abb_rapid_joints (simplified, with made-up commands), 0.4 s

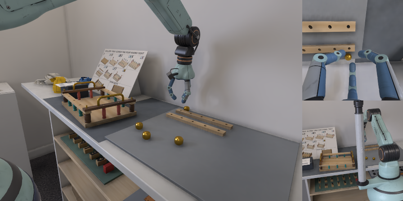R joints -3 47 65 5 55 -61, 642 49 79, 8 8 -99, 47 87 11, 36, tips 0 -29 146, 21 12 146, -21 12 146. Torso joints 280. Base. Camera 33 -362 284, 69 66 -30, 70 -71 3
MoveAbsJ [-2.6,47.4,65.2,5.0,54.8,-61.5], v10, fine, tool0;
g_MoveTo 35.7;
Set_thumb [0.0,-29.2,146.3];
Set_index [21.2,12.3,146.1];
Set_middle [-20.9,11.7,146.0];
Set_torso [280.0];
Set_base [0.0,0.0,0.0];

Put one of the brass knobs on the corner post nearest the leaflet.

MoveAbsJ [-1.4,54.8,53.7,5.4,57.8,-63.3], v150, fine, tool0;
g_MoveTo 15.7;
Set_thumb [0.0,-21.4,144.9];
Set_index [15.8,9.1,144.1];
Set_middle [-16.0,9.3,143.8];
Set_base [-0.2,-0.2,0.0];
